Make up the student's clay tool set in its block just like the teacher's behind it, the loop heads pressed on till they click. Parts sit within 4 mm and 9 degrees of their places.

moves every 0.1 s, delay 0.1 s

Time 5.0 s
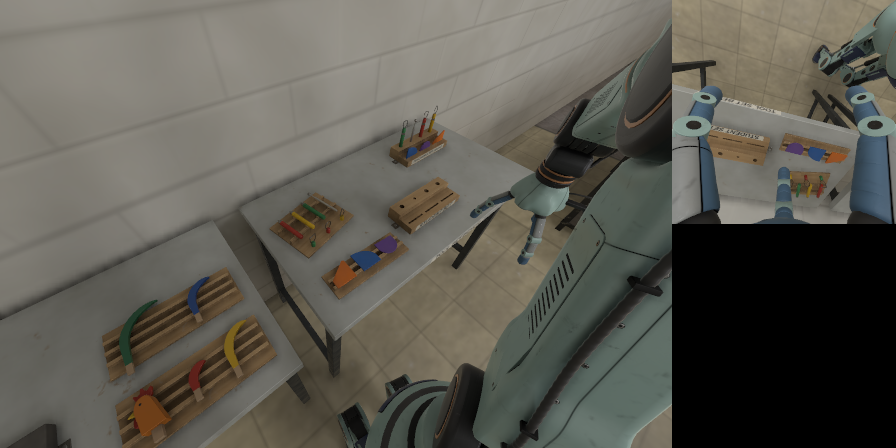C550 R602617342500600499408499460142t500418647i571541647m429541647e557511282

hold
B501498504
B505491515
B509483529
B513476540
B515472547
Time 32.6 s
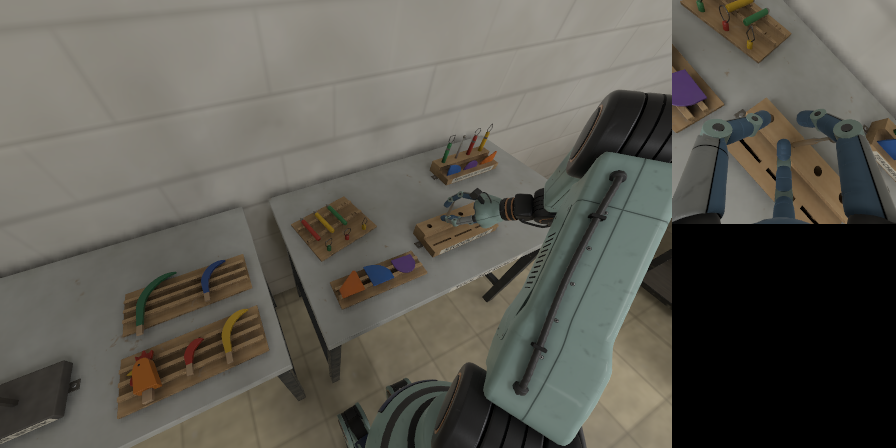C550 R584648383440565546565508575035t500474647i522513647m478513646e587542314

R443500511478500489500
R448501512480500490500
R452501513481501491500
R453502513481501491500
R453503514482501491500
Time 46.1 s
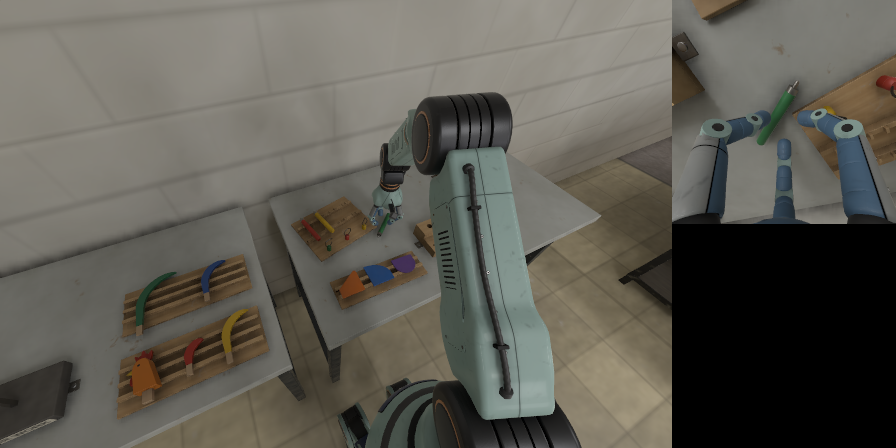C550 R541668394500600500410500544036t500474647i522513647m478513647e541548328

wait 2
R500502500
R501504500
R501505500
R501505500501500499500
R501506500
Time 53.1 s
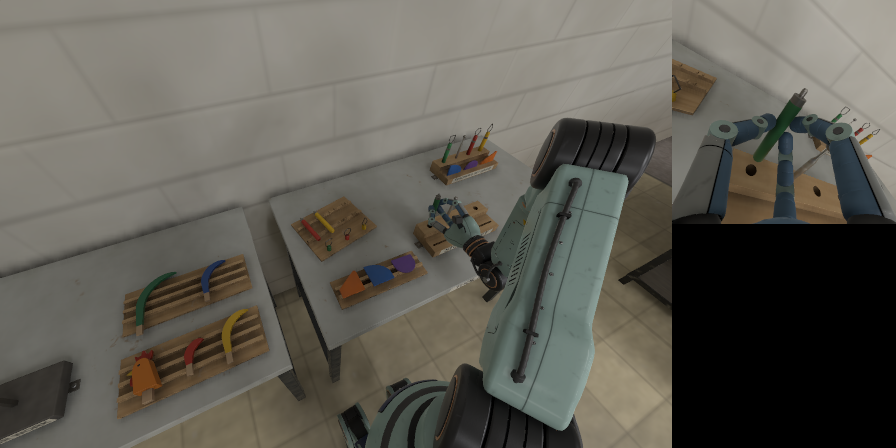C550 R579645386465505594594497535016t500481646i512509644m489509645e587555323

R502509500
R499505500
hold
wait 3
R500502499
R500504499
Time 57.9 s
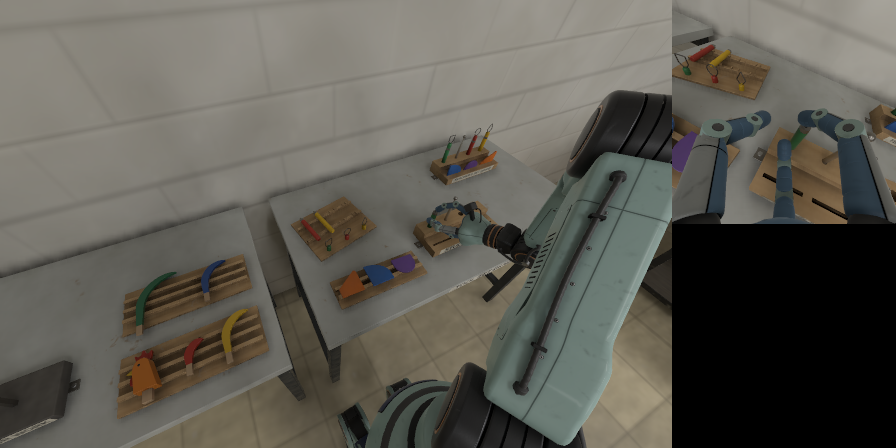C550 R574646376435539565576529558036t500474647i523514646m478513646e587542314

R458500504475473509500
R459500504474474504500
R458501505473475498500
R457501505473476493500
R457501505474478487500
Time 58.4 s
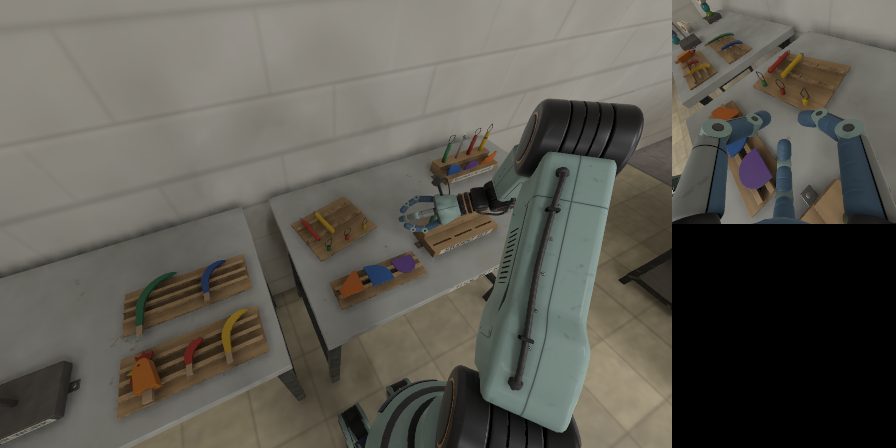C550 R550647377414551505543565563036t500474647i523514646m478513646e577548323

R457502505476480482500
R455502505480481476500
R455502505484483472500
R454501505490486469500
R452503504495489466500
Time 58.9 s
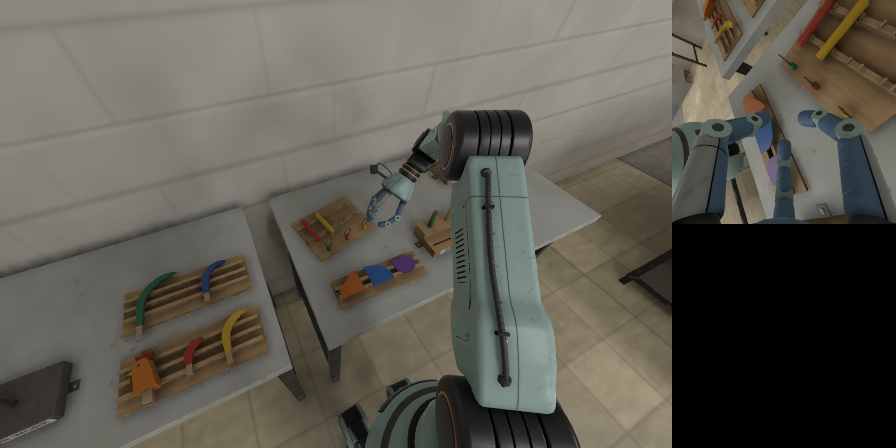C550 R528648378449573455552568552036t500474647i523514646m478513646e554555333

R452504504502492466500
R451505504509494466500
R451506504516496467500
R451507504521498470500
R449509506526499475500
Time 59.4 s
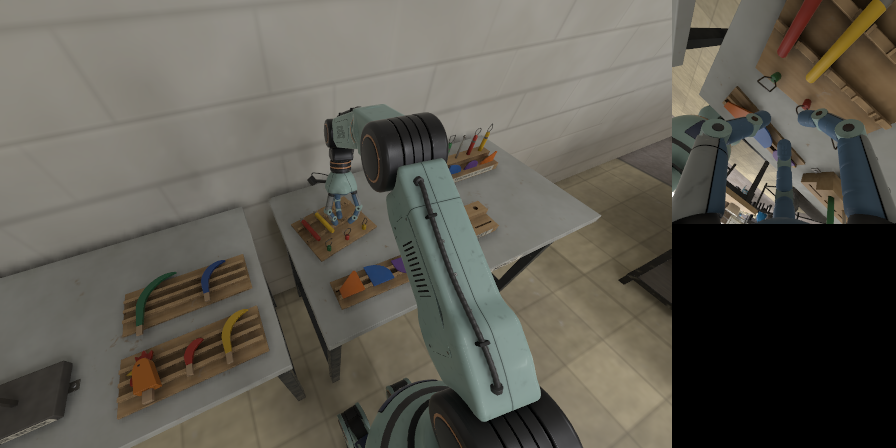C550 R503652381509593464574518565036t500474647i523513646m478513646e524556330

R449511507530500480500
R452514507531501486500
R458516507528501491500
R469518508521501496500
R480519507514501499500
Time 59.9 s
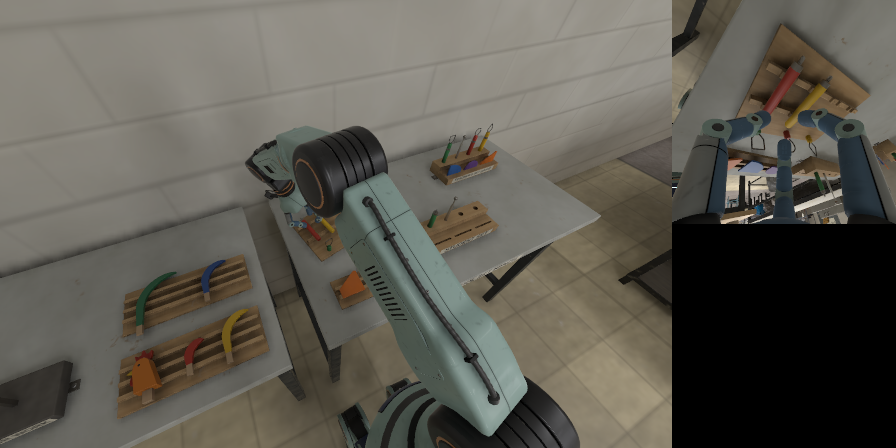C550 R479659386537592513572463559036t500474647i523513646m478513646e502556319

R492516505507500500500
R499511503
R501506502
R501503501
hold
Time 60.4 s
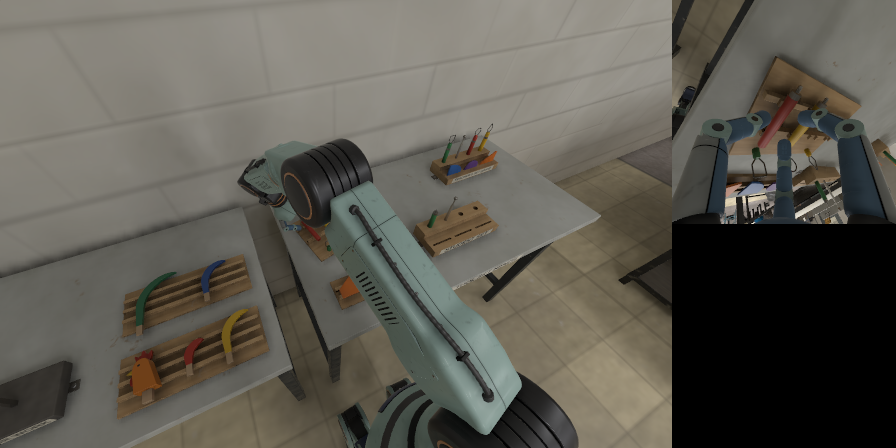C550 R475665389537590521572458555036t500474647i523513646m478513646e497561318

hold
hold
R503507502
R506513504499501499500
R507514505
R505512504500500500500
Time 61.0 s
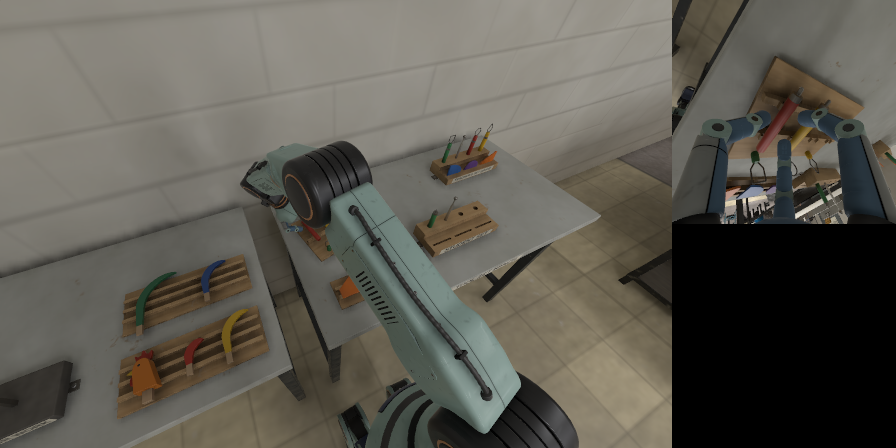C550 R476668390538590520572458555036t500474647i523513646m478513646e497563320

R503508502
hold
hold
R500500500t500505500i496497500m504497500
Ri492495500m508495500
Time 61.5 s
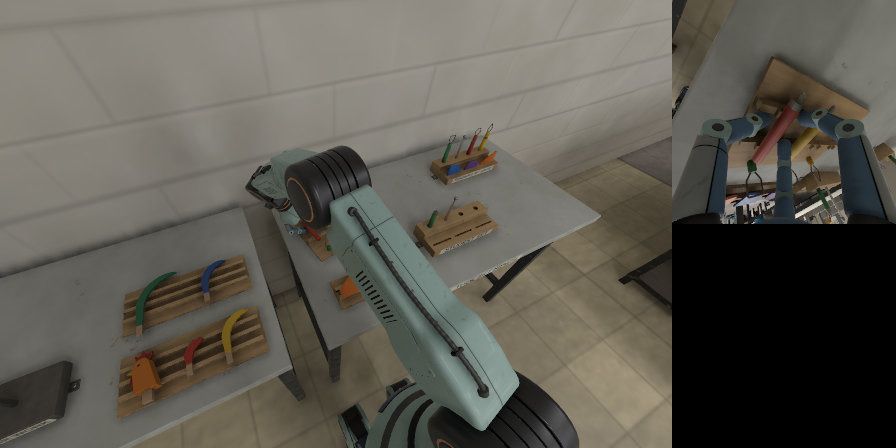C550 R478671391538590520572458555036t500474647i523513646m478513646e498565321

Rt500505500i496498500m503498500
Rt500505500i496498500m504498500
Rt500502499i498498499m502499499
Rt500505498i493496497m506496497
Rm506496497
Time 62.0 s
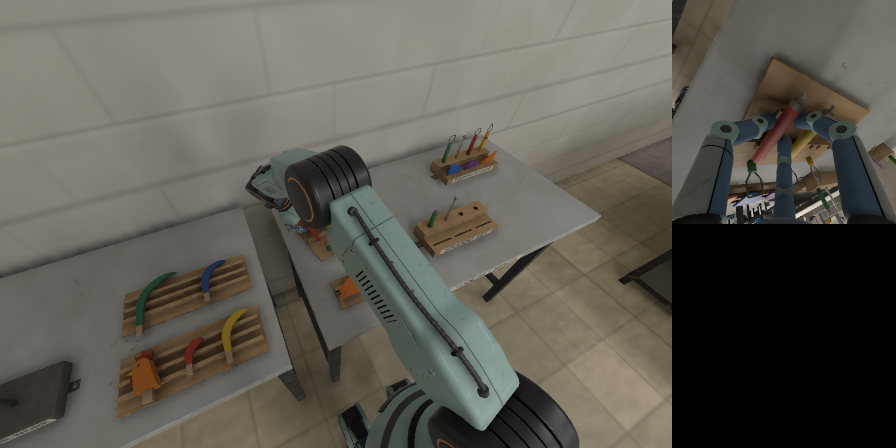C550 R478671391538590520572458555024t500481647i517511647m483510646e498565321

Rt500505498i495496498
Rt500505498m503496499
Ri498496499m502496499
hold
Ri499495499m501496499
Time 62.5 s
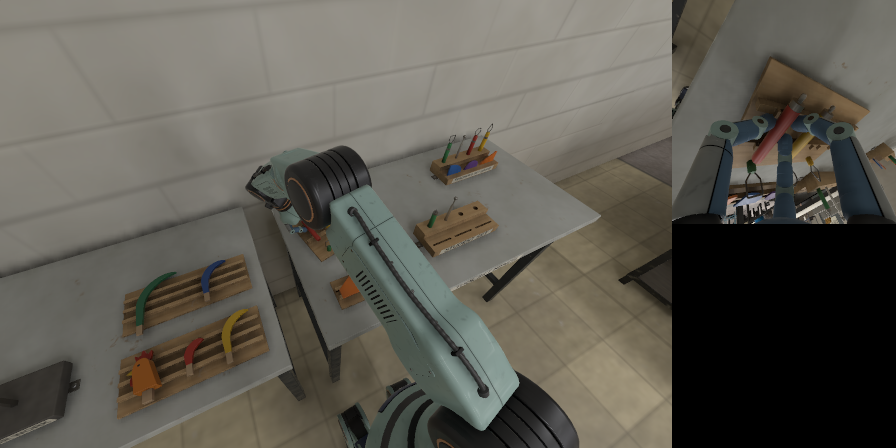C550 R478671391538590520572458555018t500481646i514510645m487509645e498565321

R500497500
R501494500
R503489501
R507484502
R518476505502500503500
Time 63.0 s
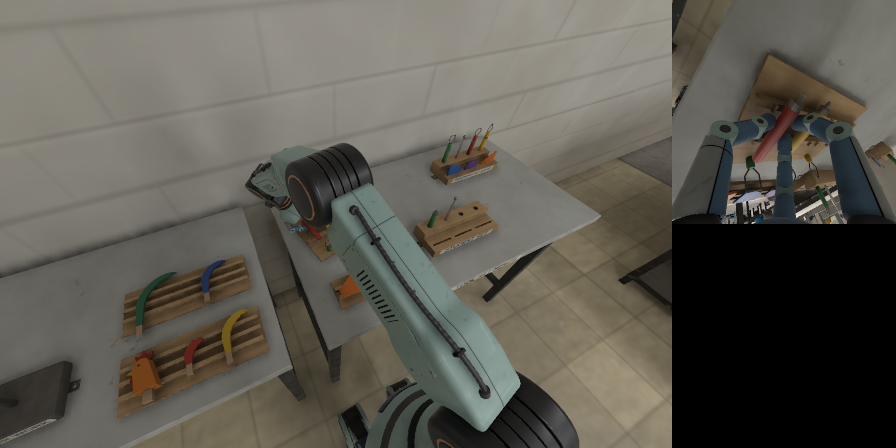C550 R479669391538590520572458555018t500481646i514509646m487509645e498563320

R530470507505501507500i499496499m500495499
R539467509507501510500
R544469510509500512500
R547472512510500514500
R549474512512501515500
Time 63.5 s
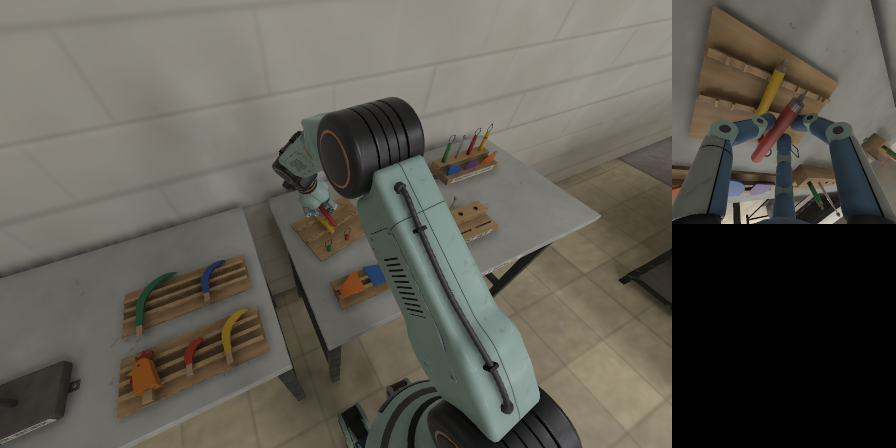C550 R494654395525592530578463550018t500480647i514509646m486508645e513543316

R550476511514501515500i500496499
R549478511515501515500
R550479511516502514500
R550480510516502514500
R546483508516502513500
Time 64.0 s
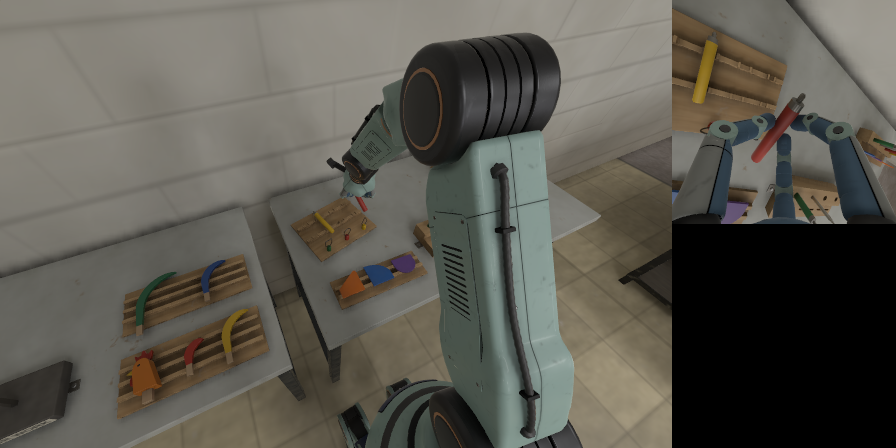C550 R521641402501585553588474540018t500480647i514509645m486508645e533527307

R544484507516502511500
R545485506517503510500
R551485505519504511500
R558486503520504512500
R561488500521504512500
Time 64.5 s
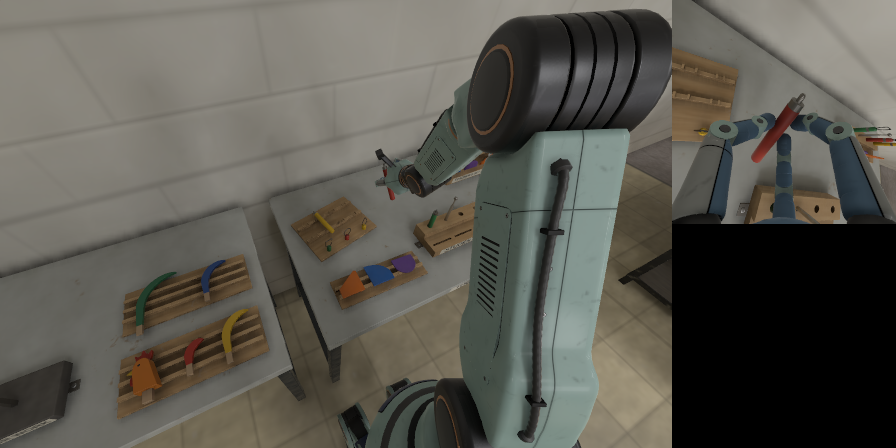C550 R546632406487563577594484529018t500480647i514509645m486508645e547523305

R561490498521505511500
R560493496520506509500
R560496493520506508500
R559499491519506506500
R560503491516506505500
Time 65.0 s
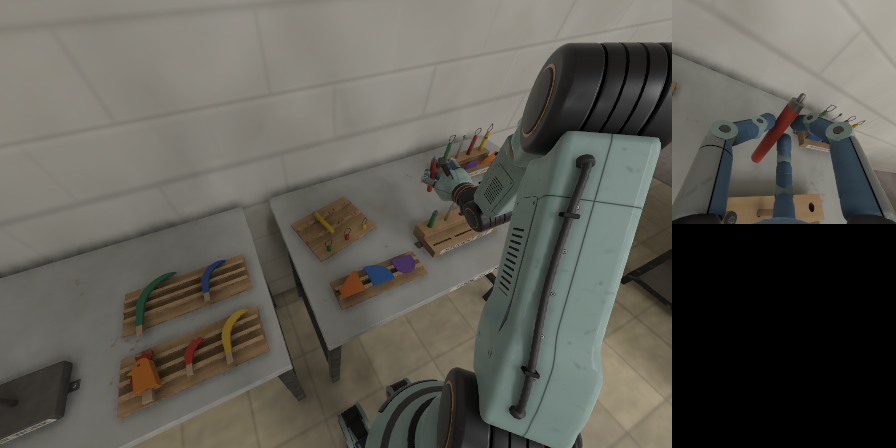C550 R579625404486527595599495516018t500480647i514509645m486508645e566531312

R559509491511505503500
R553518491505504501500
R537532492502502500500
R522542494
R510540497
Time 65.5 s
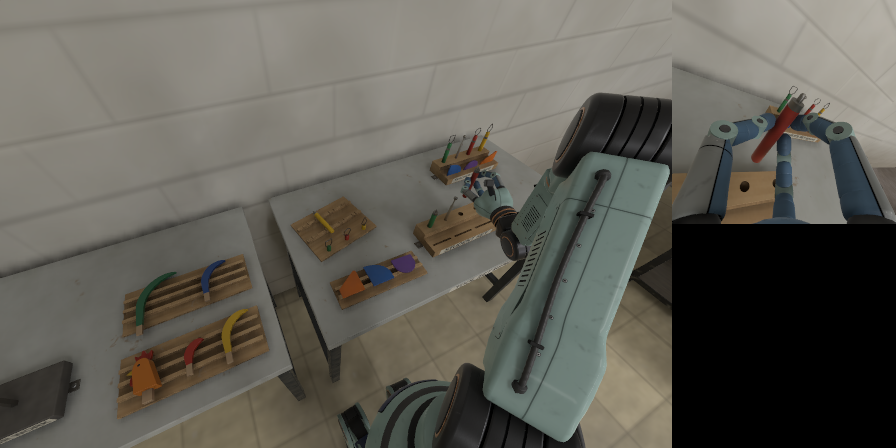C550 R607633399492510599600498508018t500480647i514509645m486508645e586546317

R503529499
R500518499
R500510500
R500505500
hold
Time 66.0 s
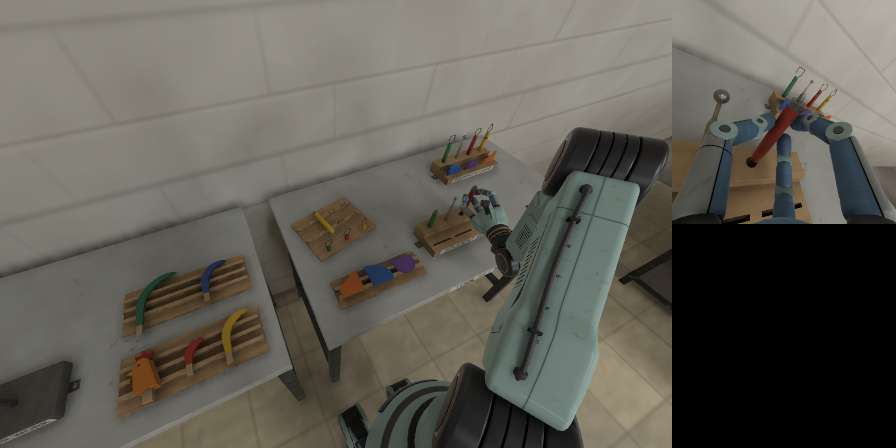C550 R610647398493509599600497508018t500480647i514509645m486508645e592558322

R500500500
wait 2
R500501500
R500503501
R500505501500500501500
R500505501
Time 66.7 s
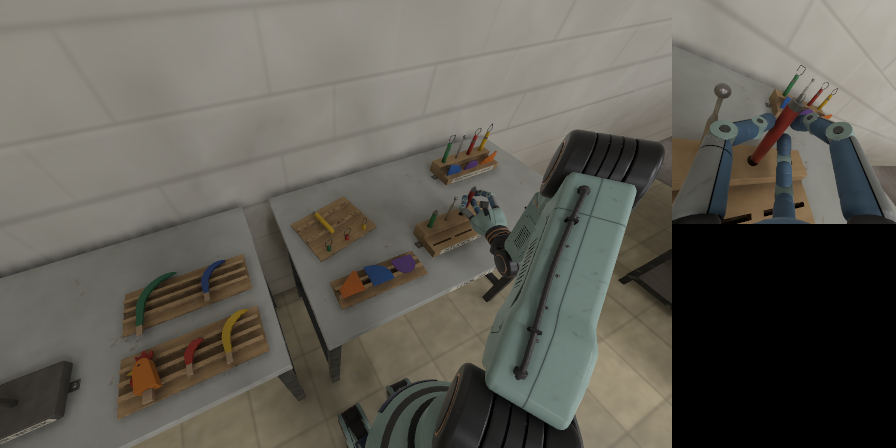C550 R610648399493509599600498508018t500480647i514509645m486508645e593559322

R500504501
R500504501
R500504500
R500503500
R500503500
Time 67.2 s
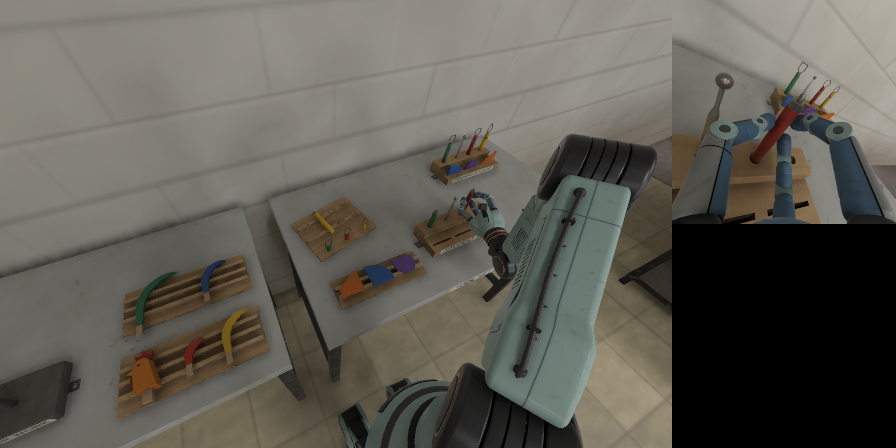C550 R610650399493509599600498508018t500480647i514509645m486508645e593561323

R500503500
R500504500
R500505500
R500505500
R500505500
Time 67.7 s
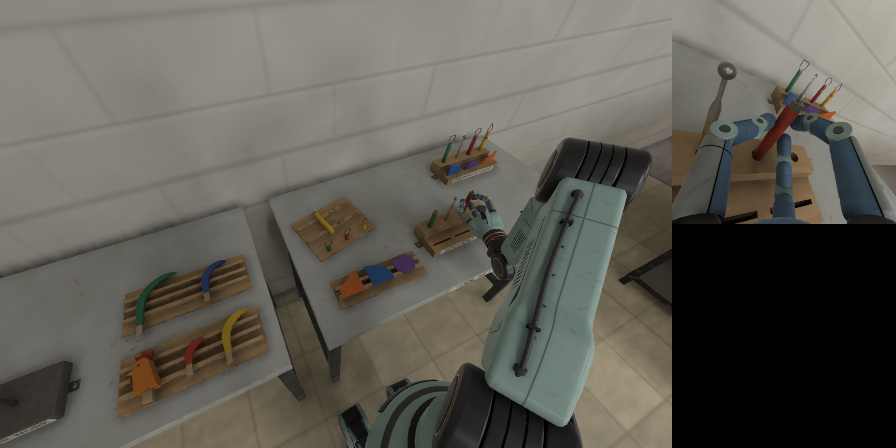C550 R610653399493509599600498507018t500480647i514509645m486508645e594563324

R500505500499500500500
R500505500495500500500
R499505500490500499500
R500504500487500499500
R500504500487500499500
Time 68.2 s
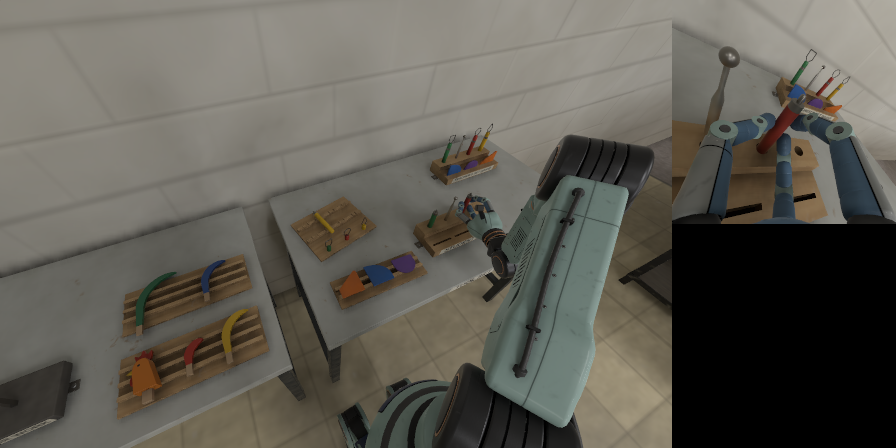C550 R610656399493519598600498508018t500480647i514508645m486508645e593561323

R500505500488500499500
R500505501489501499500
R500504501489500499500
R500502501490500499500
R500501500t500507497i501496500m500498500
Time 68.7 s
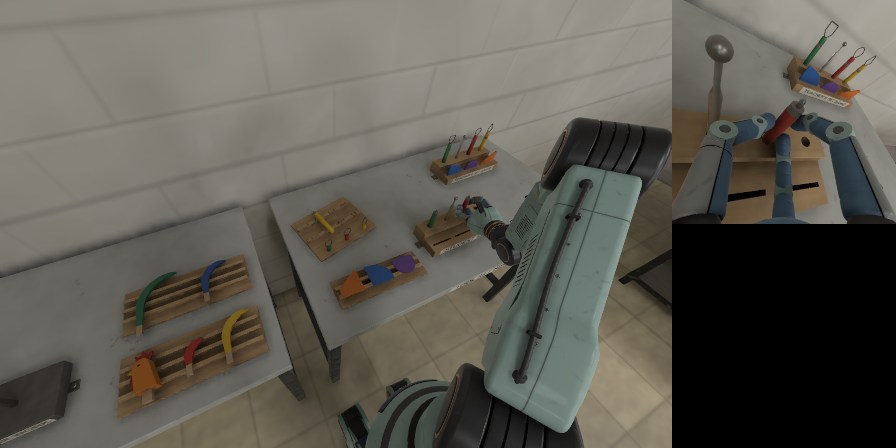C550 R610659399493540592600498508018t500480647i514508645m486507645e589554321

R500501500498500500500
hold
hold
Rt500505498i499497499
Rt500502500i500499500m500499500
Rt500499500i501500500m499501500
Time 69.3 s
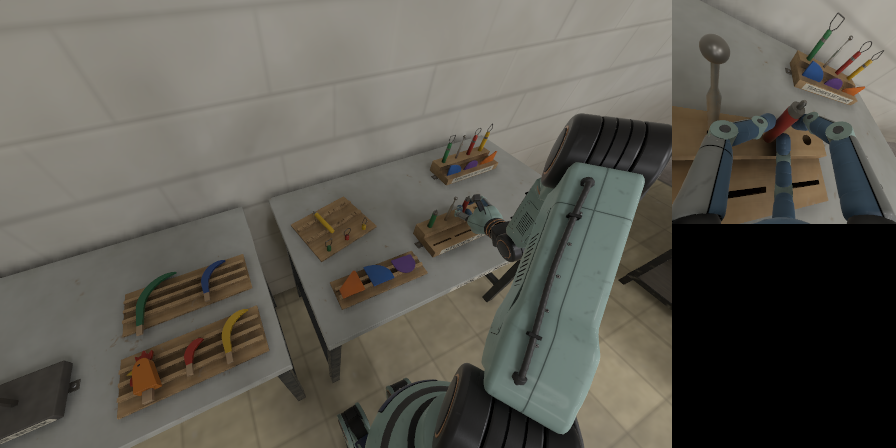C550 R610659399494543590600498508019t500481646i515509646m486507645e588552321

Rt500497500i503501500m497502500
R500500500t500495500i505502500m495503500
Rt500492500i508504500m493504501
Rt500495500m494504501
Rt500498500
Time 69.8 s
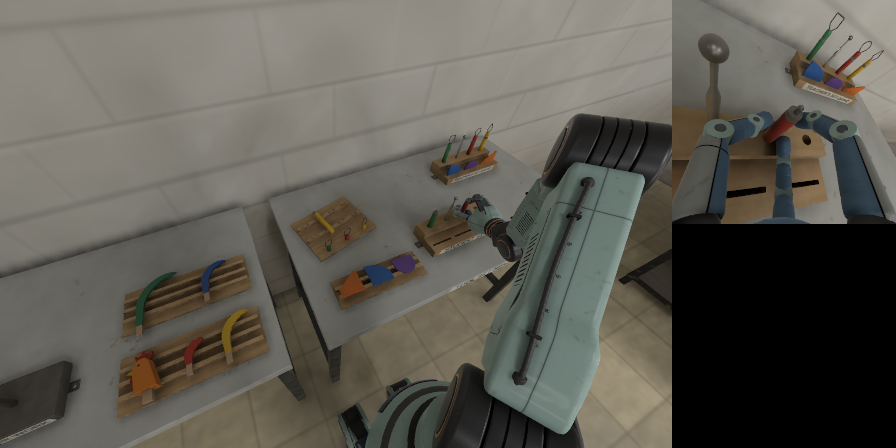C550 R610659399494543590600498508030t500475647i519511646m481510646e588552321

R500498498
R501491491500500499500m498501500
R503482483499500495500t500501500m501500500
R506470476495500484500i499500500m500501500
R507461473491499473500t500501500
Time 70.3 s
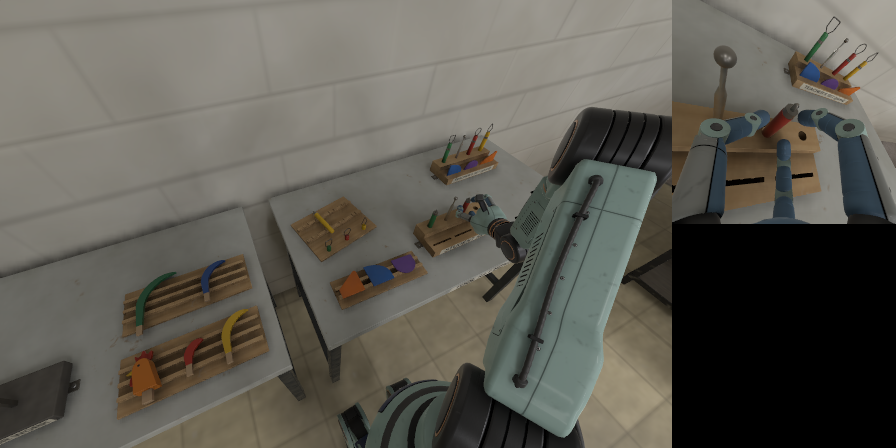C550 R611655395495543590600495508037t500473647i523513646m477513646e588547318

R499457478489496467500
R488459486488492465500
R472470496486486467500
R460482503484482469500m500499500
R455489507484480471500
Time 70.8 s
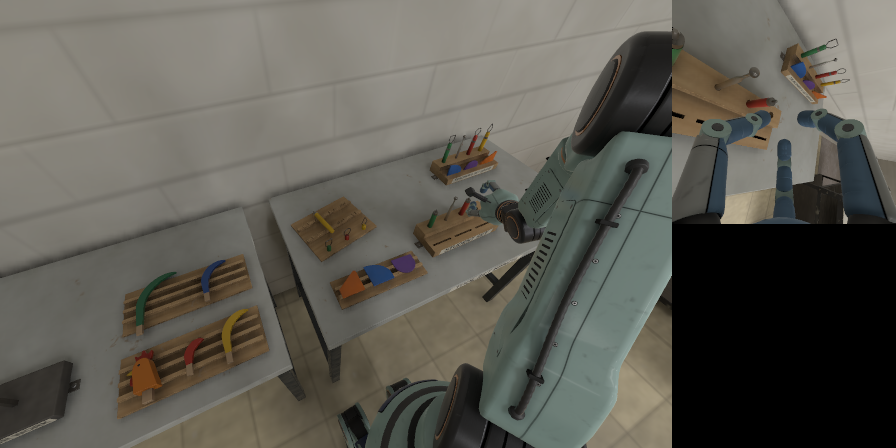C550 R607636386513557581580445526036t500474647i522513646m477514646e570524303

R454493508483478473500
R455496508483476474500
R455498508482475475500
R456501508482474478500
R457503508482473480500
